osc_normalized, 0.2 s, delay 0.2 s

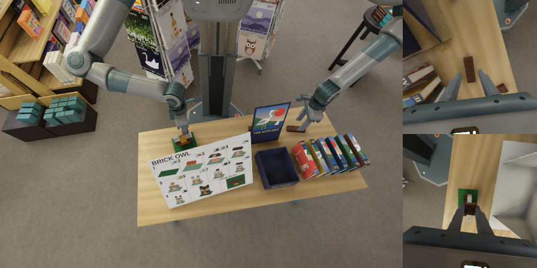R 455 -115 153, 0 0 -100, 94 34 0, 31. L 318 472 66, 0 0 -100, -100 -2 0, 52. Base. Camera 863 59 910, -46 -10 -88, -12 99 -5

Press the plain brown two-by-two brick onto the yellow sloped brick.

[0.001, 0.003, -0.024, 0.000, 0.000, 0.000, 1.00, 0.001, 0.003, -0.002, 0.000, 0.000, 0.000, 0.19, 0.000, 0.000, 0.000]
